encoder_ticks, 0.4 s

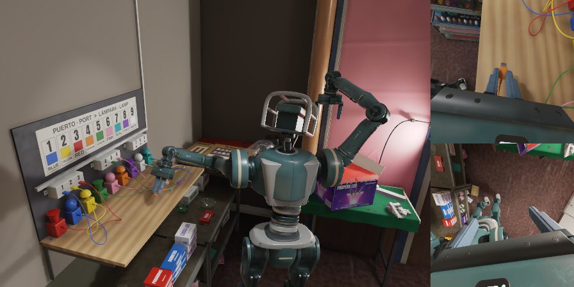R joints 2 143 34 89 -31 112 -152, 303 -286 415, 0 0 -100, 0 -100 0, 110. L joints 69 9 75 114 -97 -83 30, 112 609 90, -53 28 -80, 48 88 -1, 16. Torso joints 494. Base. Camera -1178 366 827, 94 -3 -35, -4 -100 0
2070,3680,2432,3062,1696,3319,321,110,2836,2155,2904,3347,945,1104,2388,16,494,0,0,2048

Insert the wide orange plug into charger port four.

2070,3680,2432,3062,1697,3319,321,110,2896,2152,2866,3404,1003,1148,2141,0,494,0,0,2048
